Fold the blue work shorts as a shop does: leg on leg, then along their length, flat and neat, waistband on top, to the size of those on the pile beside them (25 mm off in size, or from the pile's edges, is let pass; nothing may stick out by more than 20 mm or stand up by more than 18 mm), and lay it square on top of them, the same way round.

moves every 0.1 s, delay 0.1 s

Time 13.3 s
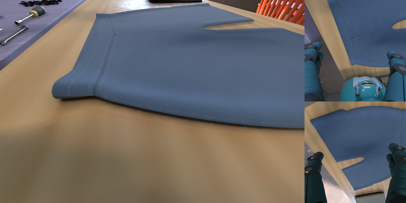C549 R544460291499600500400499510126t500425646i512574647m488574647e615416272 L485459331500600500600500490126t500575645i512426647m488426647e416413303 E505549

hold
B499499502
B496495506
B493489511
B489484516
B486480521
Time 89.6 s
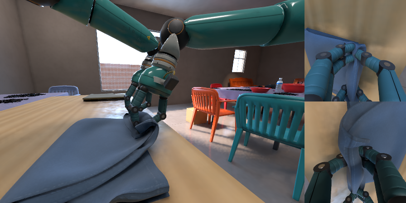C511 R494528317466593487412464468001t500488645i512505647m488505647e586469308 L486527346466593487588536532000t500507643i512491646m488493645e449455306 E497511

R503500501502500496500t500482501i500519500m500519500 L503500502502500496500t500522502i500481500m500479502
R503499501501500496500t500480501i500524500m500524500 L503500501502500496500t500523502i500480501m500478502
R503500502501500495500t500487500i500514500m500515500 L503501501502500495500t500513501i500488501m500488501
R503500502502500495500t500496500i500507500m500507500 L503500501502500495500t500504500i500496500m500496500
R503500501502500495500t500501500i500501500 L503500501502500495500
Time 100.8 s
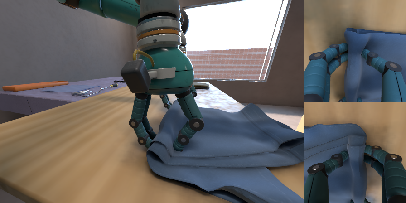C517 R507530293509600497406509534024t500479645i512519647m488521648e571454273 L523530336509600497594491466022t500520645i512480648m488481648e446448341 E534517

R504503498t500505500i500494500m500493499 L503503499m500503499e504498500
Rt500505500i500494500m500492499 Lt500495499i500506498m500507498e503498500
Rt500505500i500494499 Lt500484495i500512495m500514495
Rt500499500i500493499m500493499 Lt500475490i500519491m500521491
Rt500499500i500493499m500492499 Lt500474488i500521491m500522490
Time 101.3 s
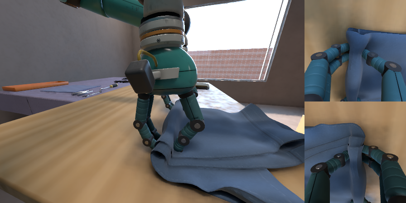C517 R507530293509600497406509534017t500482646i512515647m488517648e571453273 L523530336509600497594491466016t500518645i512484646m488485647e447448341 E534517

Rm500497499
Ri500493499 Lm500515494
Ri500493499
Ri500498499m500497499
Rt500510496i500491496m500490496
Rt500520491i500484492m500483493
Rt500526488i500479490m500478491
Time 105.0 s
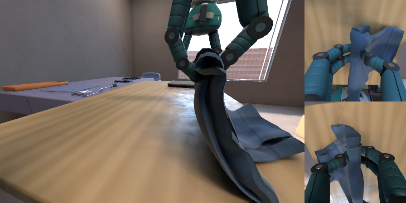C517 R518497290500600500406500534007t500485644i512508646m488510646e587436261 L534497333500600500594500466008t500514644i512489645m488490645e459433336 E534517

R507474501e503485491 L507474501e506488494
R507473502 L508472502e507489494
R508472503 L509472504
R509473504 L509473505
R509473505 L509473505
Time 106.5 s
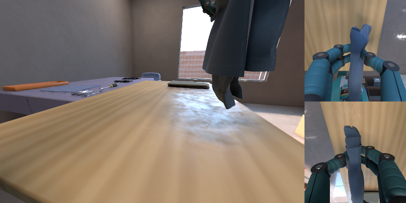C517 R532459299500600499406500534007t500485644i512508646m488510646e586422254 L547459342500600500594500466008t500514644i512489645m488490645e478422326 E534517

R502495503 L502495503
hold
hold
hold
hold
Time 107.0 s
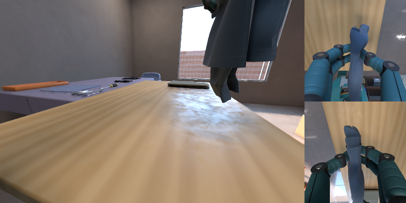C517 R532457300500600500406500534007t500485644i512508646m488510646e585421254 L548457344500600500594500466008t500514644i512489645m488490645e479422325 E534517

hold
L500499500
hold
hold
hold
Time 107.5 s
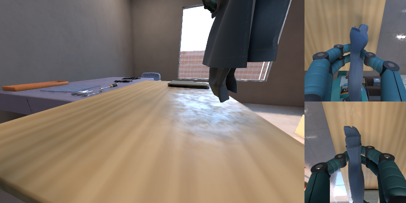C517 R532457300500600500406500534007t500485644i512508646m488510646e585421254 L548457344500600500594500466008t500514644i512489645m488490645e479422325 E534517

hold
hold
hold
hold
hold
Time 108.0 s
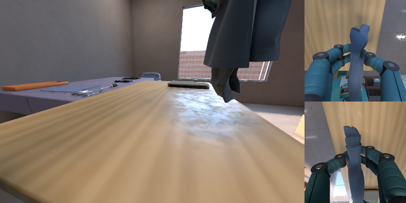C517 R532457300500600500406500534007t500485644i512508646m488510646e585421254 L548457344500600500594500466008t500514644i512489645m488490645e479422325 E534517

hold
hold
hold
hold
hold
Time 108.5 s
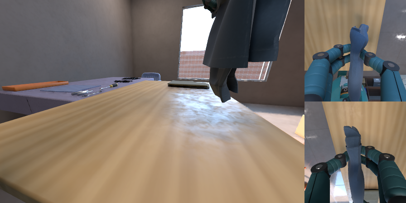C517 R532457300500600500406500534007t500485644i512508646m488510646e585421254 L548457344500600500594500466008t500514644i512489645m488490645e479422325 E534517

hold
hold
E490500
E465500
E435500
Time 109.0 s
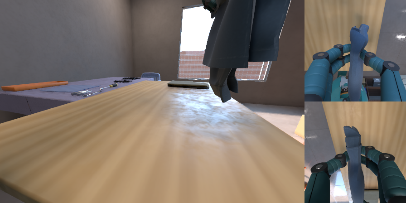C517 R531457301500600500405500532007t500485644i512508646m488510646e585421256 L545457345500600500595500468008t500514644i512489645m488490645e477422325 E533517

E414500
E414500
E435500
hold
L500500500500500499500
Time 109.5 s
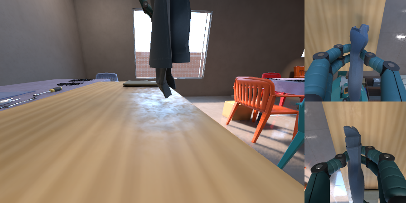C517 R502457307500600500400500495007t500485644i512508646m488510646e569421285 L500457353500600500600500505008t500514644i512489645m488490645e443422309 E512517

hold
hold
hold
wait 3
B500497503
B500493506
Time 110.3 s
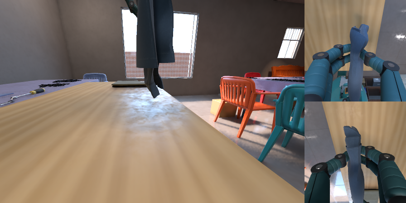C517 R498457307501600500401500490007t500485644i512508646m488510646e566421288 L493457353501600500600499510008t500514644i512489645m488490645e439422306 E509517

B500489510
B500486513
B500482517
B500478520
B500475522
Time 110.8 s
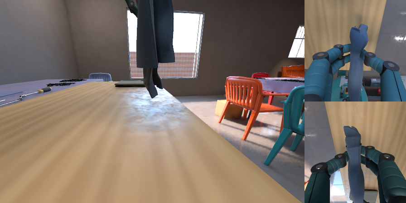C517 R498457307501600500401501490007t500485644i512508646m488510646e566421288 L493457353501600500600499510008t500514644i512489645m488490645e439422306 E509517

B500473525
B501470527
B501467530
B501466531
Lt500479490 B501464533
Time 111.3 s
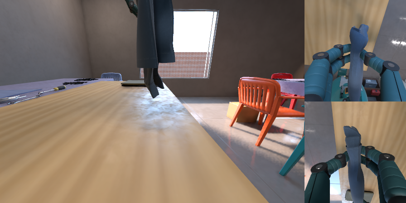C517 R498457307500600500401500490007t500485644i512508646m488510646e566421288 L493457353501600500600499510008t500514644i512489645m488490645e439422306 E509517

B501463534
B501463534
Lt500479489m500516493 B501463534
Li500516493 B501463534
B500463534
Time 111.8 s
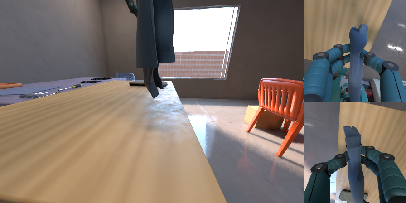C517 R498457307500600500401500490007t500485644i512508646m488510646e566421288 L493457353501600500600499510007t500514644i512489645m488490645e439422306 E509517

B500464533
B501465532
B501467530
B501469528
B501472526
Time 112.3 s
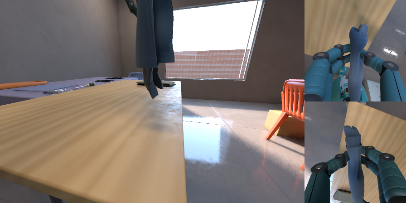C517 R498457307500600500401500490007t500486644i512508646m488510646e566421288 L493457353501600500600499510007t500514644i512489645m488490645e438422306 E509517

B500474524
B500477521
B500481518
B500485514
B500488511
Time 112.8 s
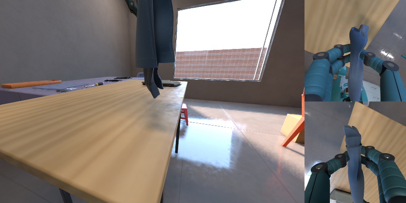C517 R498457307500600500401500490007t500486644i512508646m488510645e566421288 L493457353500600500600500510007t500514644i512489645m488490645e438422306 E509517

B500492507
B500496504
B500498502
B501497504
B502493508
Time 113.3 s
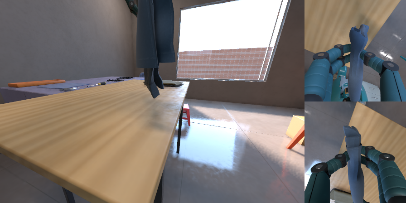C517 R498457307500600500401500490007t500486644i512508646m488510645e566421288 L493457353501600500600499510007t500514644i512489645m488490645e439422306 E509517

B503489513
B504485518
B505482521
B507480525
B508477529
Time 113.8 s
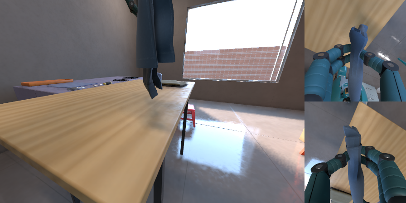C517 R498457307500600500401500490007t500486644i512508646m488510645e566421288 L493457353501600500600499510007t500514644i512489645m488491645e439422307 E509517

B508474533
B509471535
Li500515494 B510469538
B510468540
R500500500 B511466542
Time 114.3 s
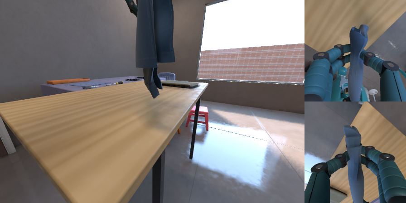C517 R498457307500600500401500490007t500486644i512508646m488510645e566421288 L493457353501600500600499510007t500514644i512489645m488491645e438422306 E509517

B512464545
Lt500478489 B512463546
B512463546
B513463547
Li500516493 B513463547
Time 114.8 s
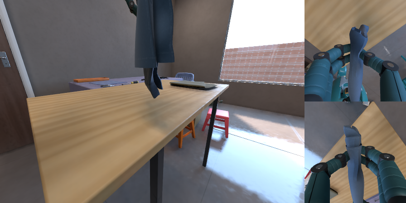C517 R498457307500600500401500490007t500486644i512508646m488510645e566421288 L493457353501600500600499510006t500513644i512489645m488490645e438422307 E509517

B512462547
B512463545
B512465544
B511467542
B510468540
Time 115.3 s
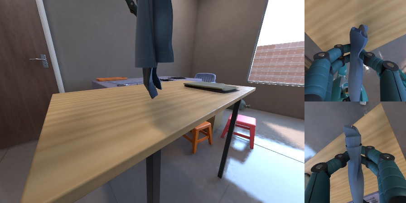C517 R498457307500600500401500490007t500486644i512508646m488510645e566421288 L493457353501600500600499510006t500513644i512489645m488490645e439422306 E509517

B510470537
B509471535
B508474532
B507477529
Lm500516493 B506480525
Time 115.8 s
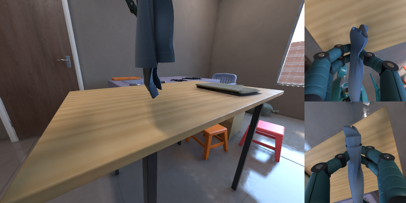C517 R498457307500600500401500490006t500486644i512508646m488510645e565421287 L493457353500600500600500510006t500513644i512489645m488490645e438422307 E509517

B505483520
B504486517
B503490513
B502494509
B501497504
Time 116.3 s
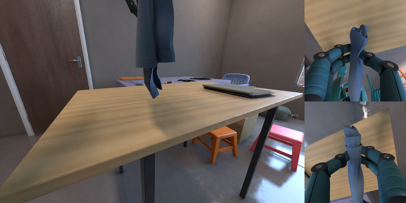C517 R498457307500600500401500490006t500486644i512508646m488510645e566421288 L493457353500600500600500510006t500513644i512489645m488491645e438422306 E509517

hold
B501498500
B502496501
B504493502
B505491502
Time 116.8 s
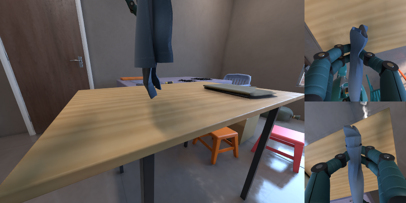C517 R498457307500600500401500490006t500486644i512508646m488510645e566421288 L493457353501600500600499510006t500513644i512489645m488491645e439422306 E509517

B506490502
B507488503
B508486503
B509484504
B510483504
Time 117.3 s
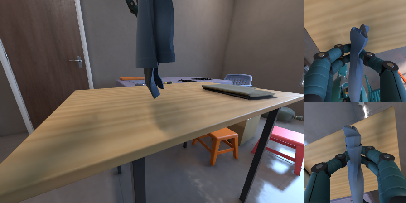C517 R498457307500600500401500490006t500486644i512508646m488510645e566421288 L493457353501600500600499510006t500513644i512489645m488491645e439422306 E509517

B510481505
B511479505
B513477505
B514476506
B515475506
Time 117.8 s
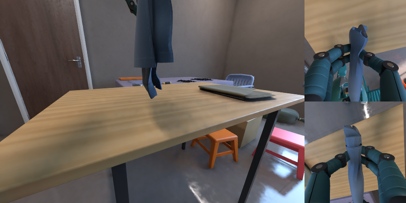C517 R498457307500600500401500490006t500486644i512508646m488510645e566421288 L493457353500600500600499510006t500513644i512489645m488491645e439422306 E509517

B515473506
B516472507
B517470508
B518469508
B518468507
